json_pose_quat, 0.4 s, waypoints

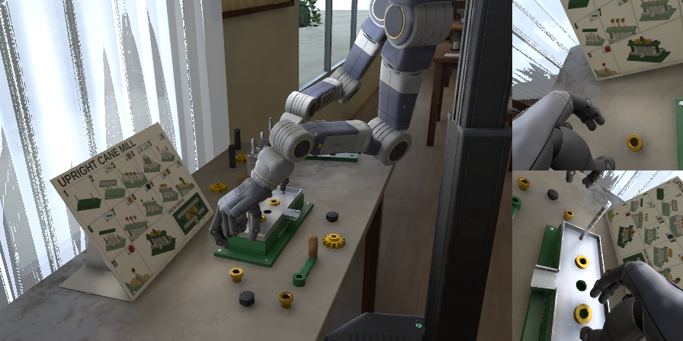R 387 45 95, 1 2 -100, 65 76 2, 39, tips 15 18 124, 23 72 126, 6 72 125, -10 41 62, -21 39 58. L 428 348 119, 0 0 -100, -92 -38 0, 44, tips 15 -17 124, 24 -76 125, 7 -76 125, -10 -40 66, -21 -40 60. Base. Camera 241 1200 622, 15 -91 -37, -99 -15 -3
{"right": {"position": [0.387, 0.045, 0.095], "rotation": [0.001, 0.344, 0.939, 0.012], "gripper": 0.039, "thumb": [0.015, 0.018, 0.124], "index": [0.023, 0.072, 0.126], "middle": [0.006, 0.072, 0.125], "ring": [-0.010, 0.041, 0.062], "little": [-0.021, 0.039, 0.058]}, "left": {"position": [0.428, 0.348, 0.119], "rotation": [0.001, 0.832, -0.555, -0.001], "gripper": 0.044, "thumb": [0.015, -0.017, 0.124], "index": [0.024, -0.076, 0.125], "middle": [0.007, -0.076, 0.125], "ring": [-0.010, -0.040, 0.066], "little": [-0.021, -0.040, 0.060]}, "base": [0.000, 0.000, 0.000]}

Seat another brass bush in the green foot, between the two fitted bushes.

{"right": {"position": [0.387, 0.037, 0.186], "rotation": [0.002, 0.356, 0.935, 0.012], "gripper": 0.061, "thumb": [0.015, 0.008, 0.124], "index": [0.023, 0.085, 0.126], "middle": [0.006, 0.085, 0.125], "ring": [-0.010, 0.040, 0.066], "little": [-0.021, 0.039, 0.059]}, "left": {"position": [0.362, 0.392, 0.084], "rotation": [0.003, 0.794, -0.608, 0.000], "index": [0.024, -0.077, 0.125], "middle": [0.006, -0.077, 0.125], "little": [-0.022, -0.039, 0.059]}}
